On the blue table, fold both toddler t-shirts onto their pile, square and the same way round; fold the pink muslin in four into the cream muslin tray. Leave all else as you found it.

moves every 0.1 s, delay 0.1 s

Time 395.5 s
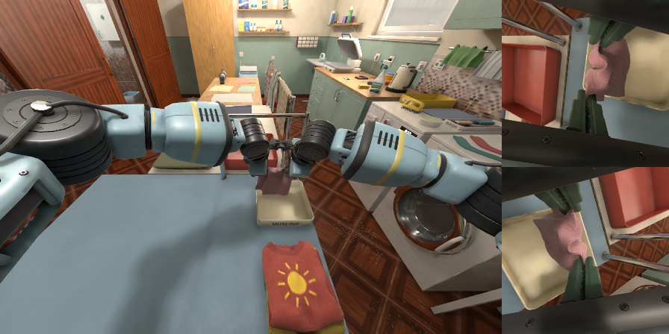C539 R534595364489584553507448585003e603551292 L512595366520584550493552415002e439528299 E500539

R512504510504495500500 L513505506504495500500
R509504508503496500500 L509504504503496500500
R506503505502497500500 L506502503503497499500
R503502502 L503501502
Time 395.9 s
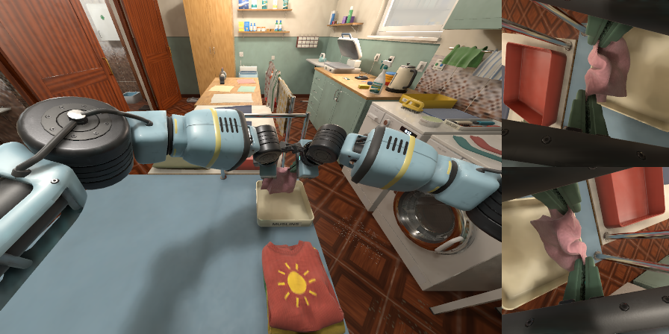C539 R540597368485582556501444583003e607553289 L517597369516582555499556417002e446530299 E500539

hold
hold
hold
hold
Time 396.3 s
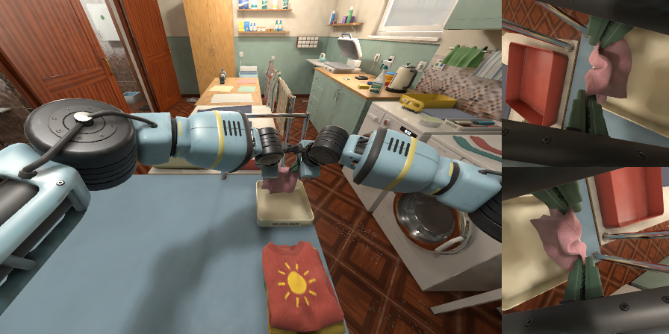C539 R541597369484581556500443582003e608554289 L518597369516581557501558418002e447531299 E500539

hold
hold
hold
hold
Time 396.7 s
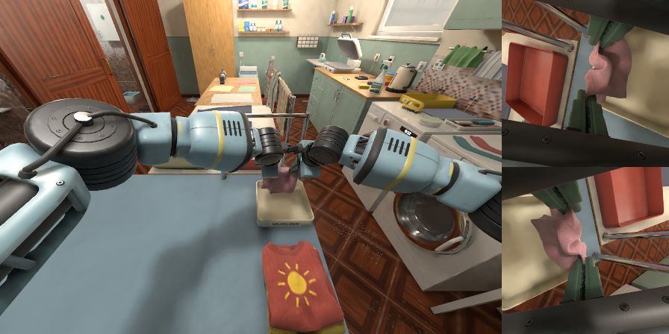C539 R541597369484581556500443582003e608554289 L518597369516581557500558418002e447531299 E500539

hold
hold
hold
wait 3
R503506501 L503506501
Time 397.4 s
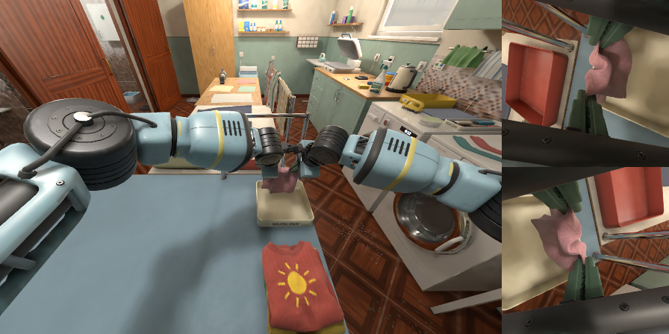C539 R540597369484581556500443582003e608554289 L518597369516581557500558418002e447531299 E500539

R505512502 L505513502
R506515503 L506516503
R505513505 L505513505
R503512509 L503511509
